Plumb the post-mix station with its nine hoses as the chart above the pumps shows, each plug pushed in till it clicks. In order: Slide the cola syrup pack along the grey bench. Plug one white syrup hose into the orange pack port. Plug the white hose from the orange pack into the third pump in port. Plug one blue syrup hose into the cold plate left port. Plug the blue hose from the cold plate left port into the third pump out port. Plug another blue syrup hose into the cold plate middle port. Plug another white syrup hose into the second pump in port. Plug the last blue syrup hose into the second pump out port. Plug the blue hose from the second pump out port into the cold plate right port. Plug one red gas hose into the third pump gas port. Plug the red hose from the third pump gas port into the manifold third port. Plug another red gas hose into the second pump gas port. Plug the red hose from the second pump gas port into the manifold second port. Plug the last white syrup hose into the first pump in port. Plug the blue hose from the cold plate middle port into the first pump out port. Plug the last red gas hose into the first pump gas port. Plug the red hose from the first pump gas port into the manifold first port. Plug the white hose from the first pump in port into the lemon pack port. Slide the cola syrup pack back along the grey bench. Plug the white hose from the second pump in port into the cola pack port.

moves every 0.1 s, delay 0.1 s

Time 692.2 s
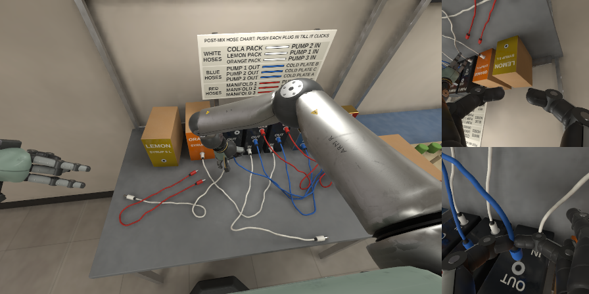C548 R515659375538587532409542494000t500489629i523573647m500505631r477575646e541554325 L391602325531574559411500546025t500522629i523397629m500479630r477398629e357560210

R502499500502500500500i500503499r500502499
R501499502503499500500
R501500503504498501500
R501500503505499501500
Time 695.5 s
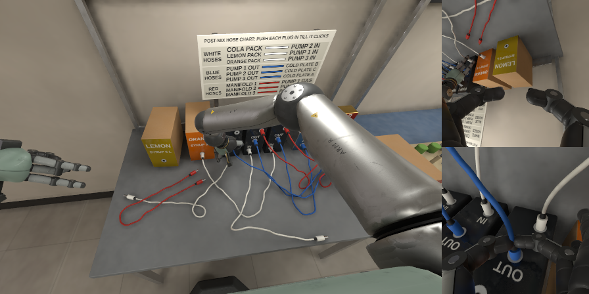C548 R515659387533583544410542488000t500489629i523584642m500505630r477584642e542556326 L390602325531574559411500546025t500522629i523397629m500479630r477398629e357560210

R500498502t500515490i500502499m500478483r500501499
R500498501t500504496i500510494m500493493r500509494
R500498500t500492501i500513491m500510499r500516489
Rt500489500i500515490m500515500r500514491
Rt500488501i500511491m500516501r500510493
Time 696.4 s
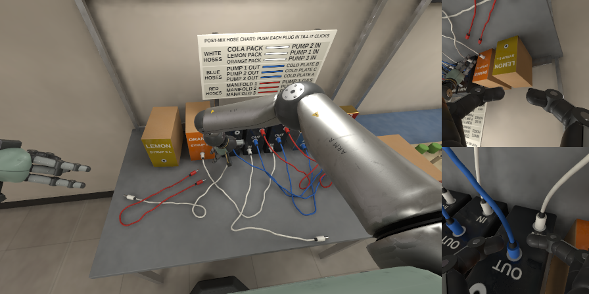C548 R515659386533583544410542489027t500477629i523601630m500521631r477601630e543555326 L391602325531574559411500546025t500522629i523397629m500479630r477398629e357560210

R496482483t500501500
R496483483
R497487487
R498492492
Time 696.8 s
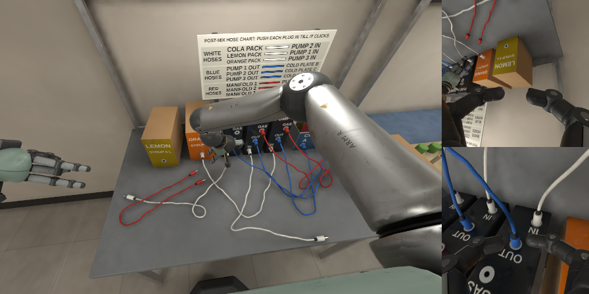C548 R512652380533583545410542489026t500478629i523602629m500521631r477602629e545550326 L391602325531574559411500546025t500522629i523397629m500479630r477398629e357560210

hold
hold
R502498498500499500500
R503488491500498501500
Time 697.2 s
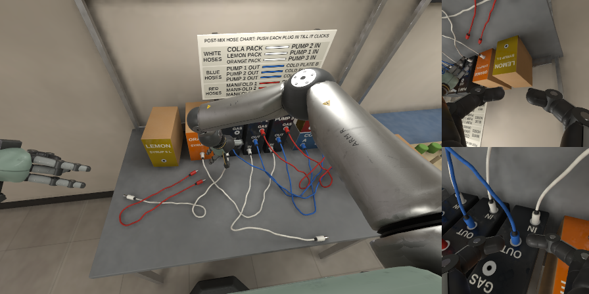C548 R512650378533583544410542489025t500478629i523602629m500521631r477602629e545549326 L391602325531574559411500546025t500522629i523397629m500479630r477398629e357560210

R507476485500497503500e514473500
R519467484501495505500e533462499
R532462485501492507500e557461496
R540463489501490509500e576468490
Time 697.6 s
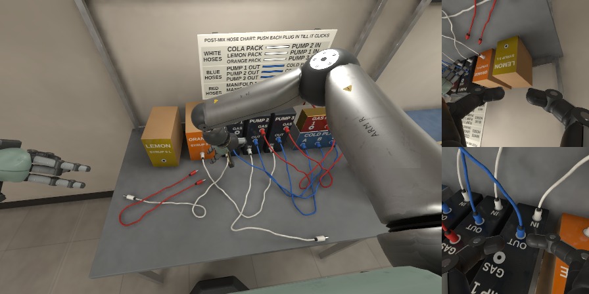C548 R515641373527584547409538484025t500478629i523602629m500521631r477602629e554539326 L391602325531574559411500546025t500522629i523397629m500479630r477398629e357560210

R544465492501489510500e586482483
R546469494500489510500e590490473
R549471494500488510500e591495461
R551476492500487510500e590504450
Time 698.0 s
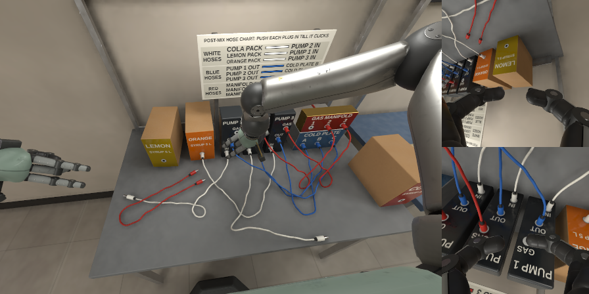C548 R532626370508586551408526470025t500478629i523602629m500521631r477602629e589529318 L390602325531574559411500546025t500522629i523397629m500479630r477398629e357560210

R551480491501487510500e585514440
R552482489501487510500
R553482487501487510500
R551481485501488510500
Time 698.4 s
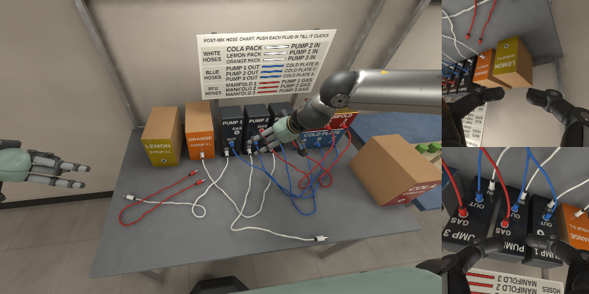C548 R553616366485584552413513453025t500478629i523602629m500521631r477602629e625534293 L390602325531574559411500546025t500522629i523397629m500479630r477398629e356560210

R549480481502488510500
R546479476503489510500
R540480473503491508500
R530484475502493506500
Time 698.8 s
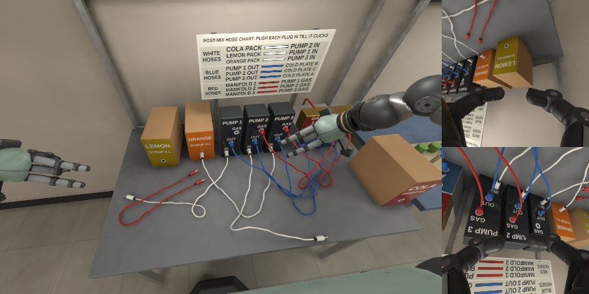C548 R574608358463578550421503438025t500478629i523602629m500521631r477602629e643550262 L390602325531574559411500546025t500522629i523397629m500479630r477398629e356560210

R520489480502496504500
R510494488501498502500
R504498495
R501499499
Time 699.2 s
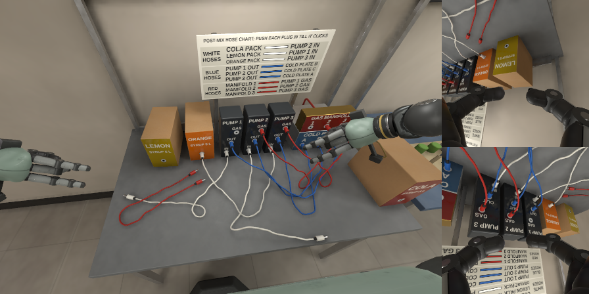C548 R583602350455574550426500433025t500478629i523602629m500521631r477602629e645560248 L390602325531574559411500546025t500522629i523397629m500479630r477398629e356560211

hold
hold
hold
hold
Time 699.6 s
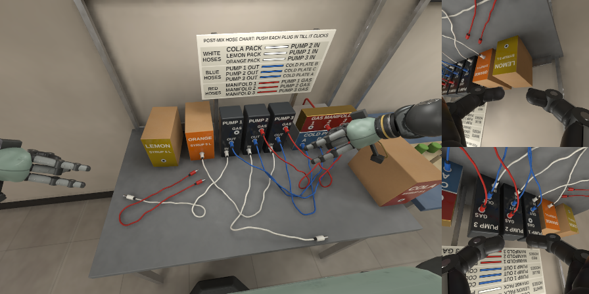C548 R583602350455574549426500433025t500478629i523602629m500521631r477602629e645560247 L390602325531574559411500546025t500522629i523397629m500479630r477398629e356560210

R499499499
hold
R500499499
hold
hold
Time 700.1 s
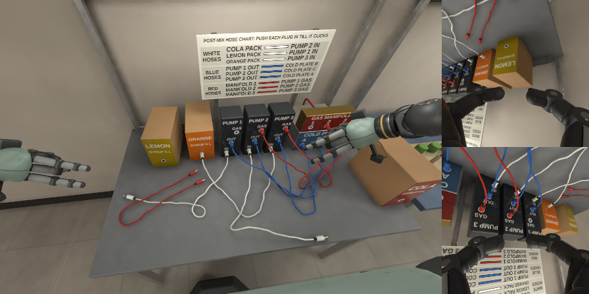C548 R583602350455574549426500433025t500478629i523602629m500521631r477602629e645560247 L390602325531574559411500546025t500522629i523397629m500479630r477398629e356560210

B500497500
B500486500
B499471499
B499458498
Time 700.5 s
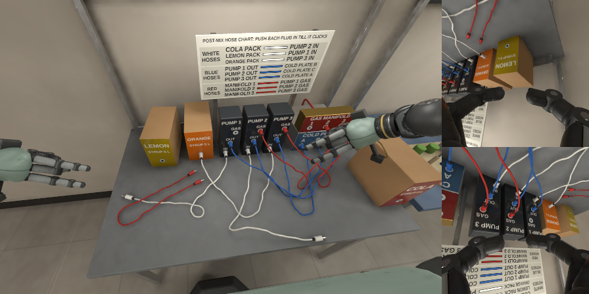C548 R584602350455574550426501433025t500478629i523602629m500521631r477602629e646560248 L391603325531574559411500546025t500522629i523397629m500479630r477398629e357560211

B499453498
B499457498
B499469499
B499487500
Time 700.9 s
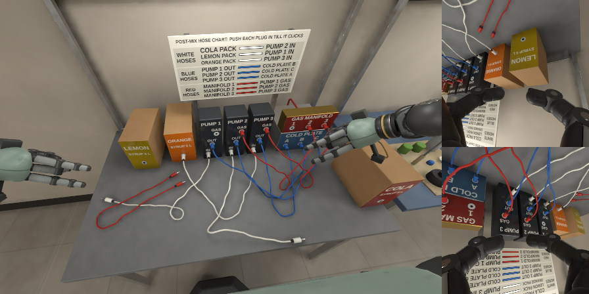C548 R583603350454574549426499433025t500478629i523602629m500521631r477602629e640560247 L389601325530575559411499546025t500522629i523397629m500479630r477398629e351560210

hold
hold
hold
hold
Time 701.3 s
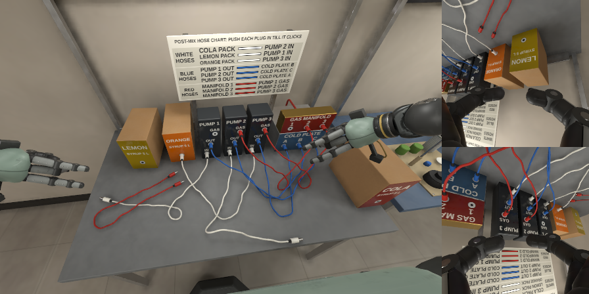C548 R583601350455574550426501432025t500478629i523602629m500521631r477602629e647560248 L390603325531574559411500546025t500522629i523397629m500479630r477398629e358560210

hold
hold
hold
hold
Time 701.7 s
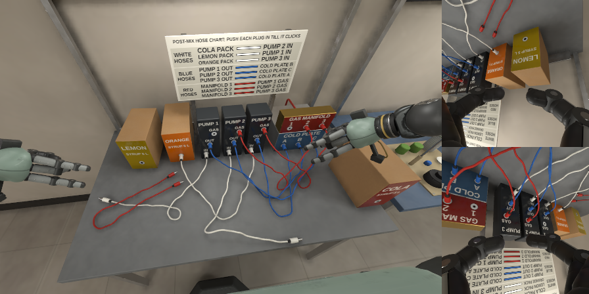C548 R583603350455574549426500433025t500478629i523602629m500521631r477602629e644560247 L390602325531574559411500546025t500522629i523397629m500479630r477398629e355560210

hold
L506509505498502500500
L515519511496504501500
L522529517495505502500
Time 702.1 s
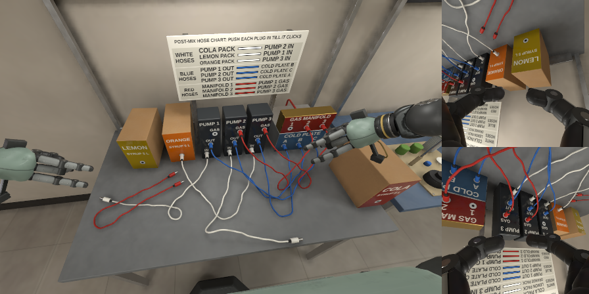C548 R583602350455574550426500433025t500478629i523602629m500521631r477602629e645560248 L392605327532576557412501548025t500522629i523397629m500479630r477398629e356559212

L525535520494506502500
L527538521493507503500
L527538521494506503500
L528538520494506503500
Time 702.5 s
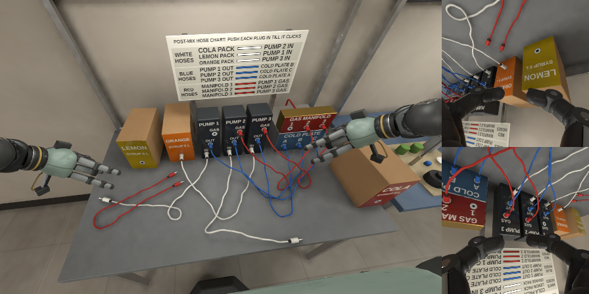C548 R583602350455574549426500433025t500478629i523602629m500521631r477602629e645560247 L403620336534582546417502556025t500522629i523397629m500479630r477398629e355549229

L529539520493507503500
L529539521493507503500
L528538522494507503500
L528539521495507503500
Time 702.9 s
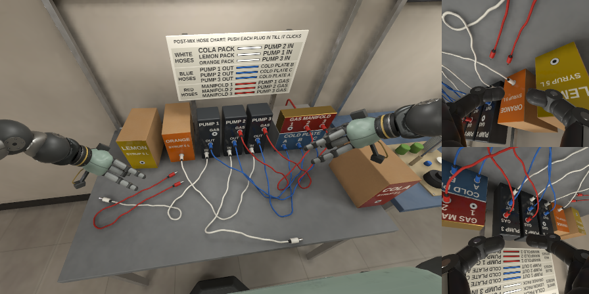C548 R583602350455574549426500433025t500478629i523602629m500521631r477602629e645560247 L415638345534588534423505564025t500522629i523397629m500479630r477398629e360545254

L529539521494507504500
L528537521494507504500
L529537521494507504500
L526539518495506504500
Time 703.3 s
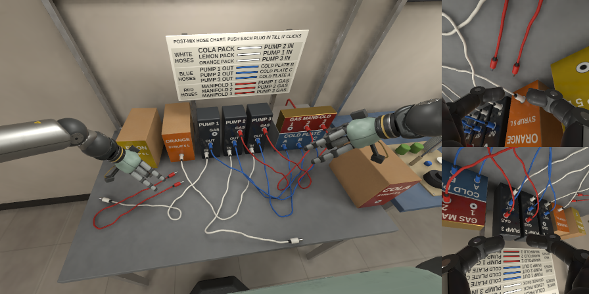C548 R583602350455574550426500433025t500478629i523602629m500521631r477602629e645560247 L427655354532592522430508571025t500522629i523397629m500479630r477398629e372549278

L520537515497504503500e535518535
L513531509
L507523505500501501500
L502512501
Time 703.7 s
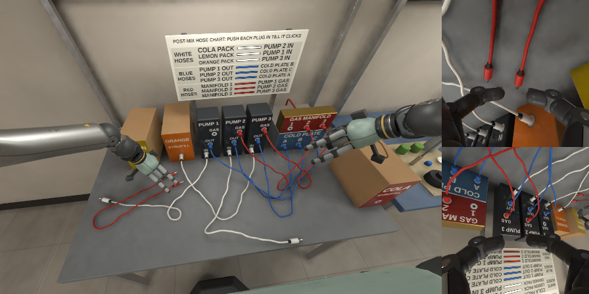C548 R583602349455574549426500433025t500478629i523602629m500521631r477602629e645560246 L435670360530594515434509574025t500522629i523397629m500479630r477398629e386556292

hold
L499499499
hold
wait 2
L498500500
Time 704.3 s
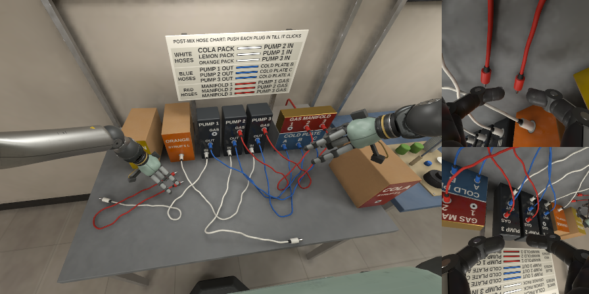C548 R583602350455574549426500433025t500478629i523602629m500521631r477602629e645560247 L435672360529594515434508575025t500522629i523397629m500479630r477398629e388558294

L497500500
hold
hold
hold
L501508501500501500500t500497500m500503500
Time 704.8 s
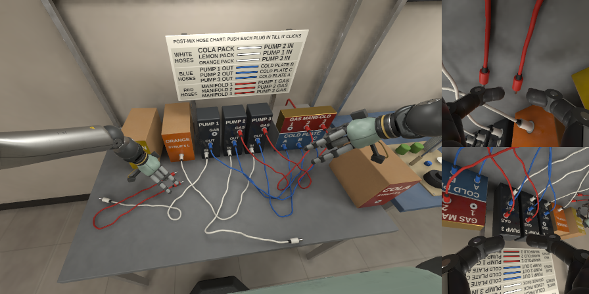C548 R583602350455574549426500433025t500478629i523602629m500521631r477602629e645560247 L435673361529594516434508575025t500522629i523397629m500479630r477398629e388559294

L501517504500503500500t500495500m500505500
L502522505500504500500
L502522506501503500500t500498499m500503499r500500501
L502519503t500492496i500503502m500513493r500502502
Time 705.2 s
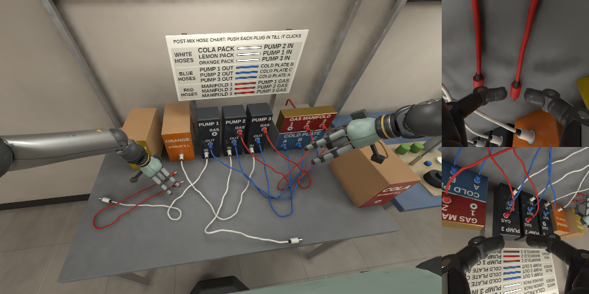C548 R583602350455574549426500433025t500478629i523602629m500521631r477602629e645560247 L435679362530594514437508577018t500519629i523397629m500483630r477398629e392563296

L501514501t500499500i500501500m500501500r500500501
L500507500t500497499i500501500m500506498r500502502
Lt500502502i500498498m500494504r500499499
L500500499500501499500
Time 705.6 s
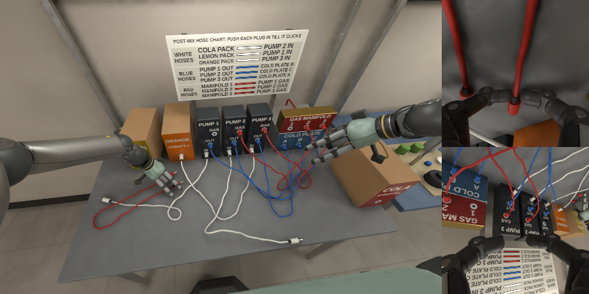C548 R583602350455574549426500433025t500478629i523602629m500521631r477602629e645560246 L436685364530594514438508578009t500515627i523399630m500489628r477398630e395568297

Lt500503502
L499500499500500500500t500504503
hold
Lt500504503
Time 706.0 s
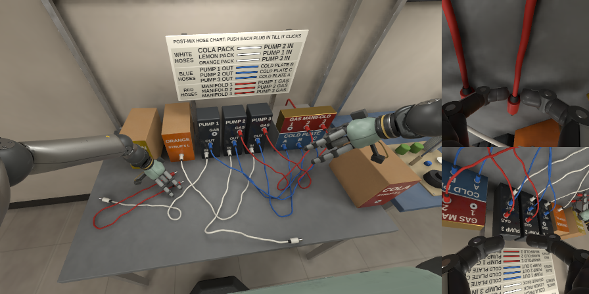C548 R583602350455574549426500433025t500478629i523602629m500521631r477602629e645560247 L436685364531594514438508578013t500515627i523398629m500485631r477398629e395568298

Lt500500502m500502500
L500501499t500496501m500505500
L501502500
L502502500t500496501m500505500
L502502500m500505500
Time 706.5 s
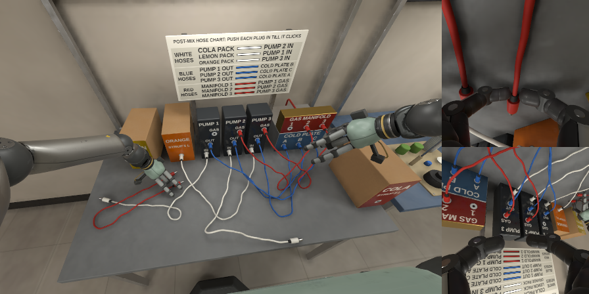C548 R583602350455574549426500433025t500478629i523602629m500521631r477602629e645560247 L436685364530594515438508578007t500513628i523398629m500488631r477397629e395568298

L502502499t500499500i500500501m500506497r500501501
Lt500491494i500502502m500519487r500505504
L501502499t500484488i500506505m500529476r500506505
Lt500482487i500506505m500530474r500506505
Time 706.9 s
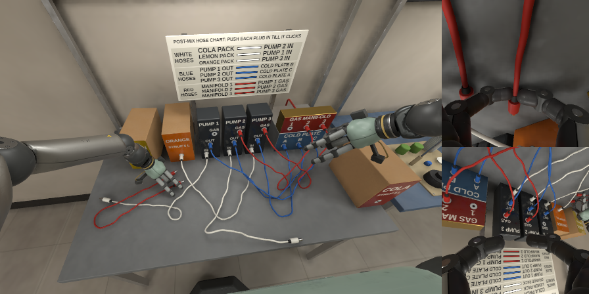C548 R583602350455574550426500433025t500478629i523602629m500521631r477602629e645560247 L437685365530594514438508578003t500511627i523398629m500490630r477399630e396568298

Li500506505r500506505
Li500506505r500506505
Li500506505r500507505
Lt500482488i500506505m500529475r500507504
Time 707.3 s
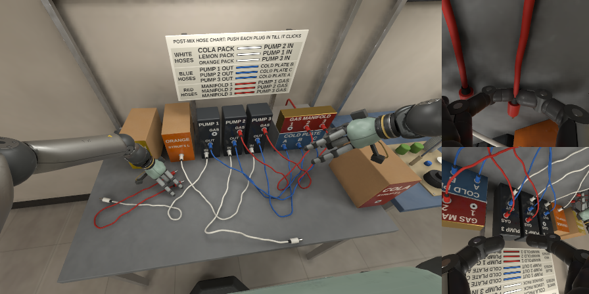C548 R583602350455574549426500433025t500478629i523602629m500521631r477602629e645560247 L437685364530594514438508578001t500510626i523402633m500492629r477406636e396568298

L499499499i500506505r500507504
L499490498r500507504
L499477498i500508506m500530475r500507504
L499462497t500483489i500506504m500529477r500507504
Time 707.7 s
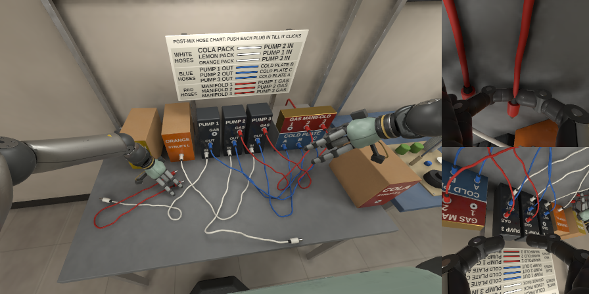C548 R583602350455574549426500433025t500478629i523602629m500521631r477602629e645560247 L437684364531594513438509578001t500510626i523405636m500491629r477414641e395567298

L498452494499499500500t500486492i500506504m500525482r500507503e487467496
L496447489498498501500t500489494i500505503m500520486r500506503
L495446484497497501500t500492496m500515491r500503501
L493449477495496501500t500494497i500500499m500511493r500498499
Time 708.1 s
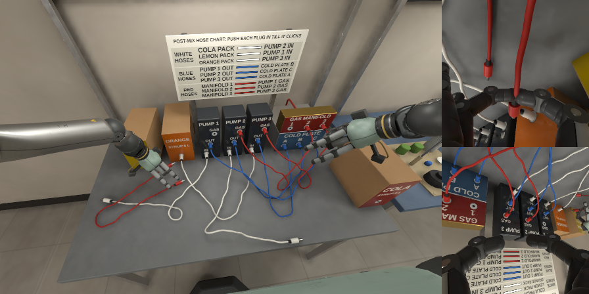C548 R583602349455574549426500433025t500478629i523602629m500521631r477602629e645560246 L437665362530595514437509577000t500509627i523412641m500494629r477422645e389554294

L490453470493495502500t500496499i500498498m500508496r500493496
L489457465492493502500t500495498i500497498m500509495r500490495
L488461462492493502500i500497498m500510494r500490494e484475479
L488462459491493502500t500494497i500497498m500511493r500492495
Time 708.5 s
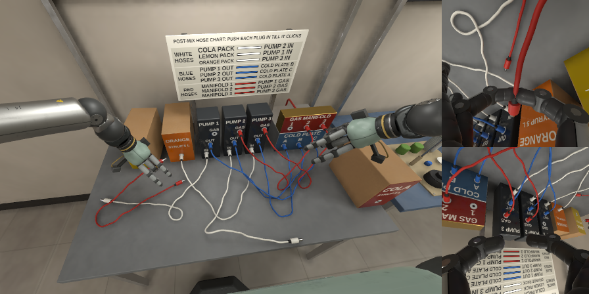C548 R583602350455574549426500433025t500478629i523602629m500521631r477602629e645560247 L433645350527596508431513571000t500510628i523412640m500493631r477418643e380542286

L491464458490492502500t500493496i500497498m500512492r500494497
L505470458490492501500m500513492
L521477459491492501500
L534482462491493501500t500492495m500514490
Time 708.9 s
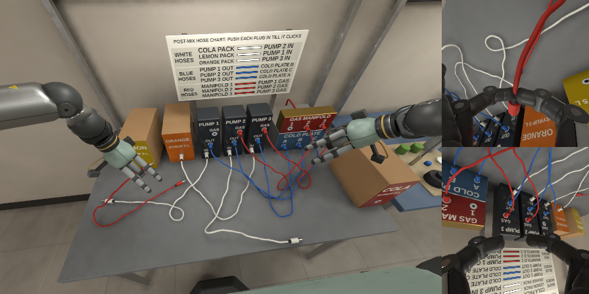C548 R583602350455574549426500433025t500478629i523602629m500521631r477602629e645560247 L431630333524597499423520561000t500510628i523409638m500493631r477408638e373534276

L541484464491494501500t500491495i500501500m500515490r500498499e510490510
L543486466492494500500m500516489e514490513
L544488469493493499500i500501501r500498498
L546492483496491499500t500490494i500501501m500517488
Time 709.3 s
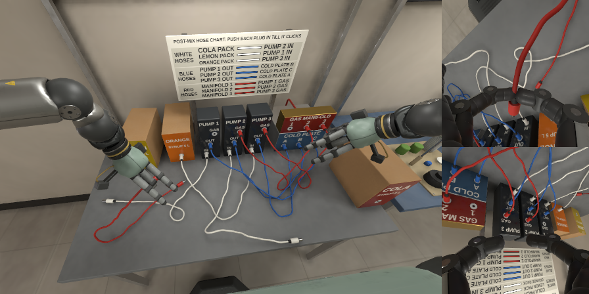C548 R583602350455574549426500433025t500478629i523602629m500521631r477602629e645560247 L448623317524597490417525550000t500510628i523410638m500493631r477406637e376530278

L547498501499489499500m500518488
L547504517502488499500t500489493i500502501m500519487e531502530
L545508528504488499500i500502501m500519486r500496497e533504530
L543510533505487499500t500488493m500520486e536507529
